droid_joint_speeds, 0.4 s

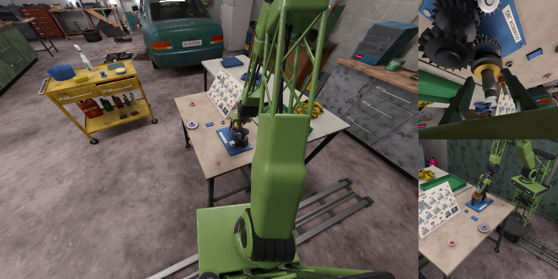R joints 7 33 141 0 -23 0, 685 -83 150, 49 -7 -87, 14 99 0, 59. Torso joints 676. Base. Camera 17 186 793, 65 -7 -76, -11 -99 0

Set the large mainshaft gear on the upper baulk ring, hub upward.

[-0.12, -0.26, 0.05, -0.01, 0.21, 0.00, 0.43, -0.001, 0.000, 0.000, 0.000]
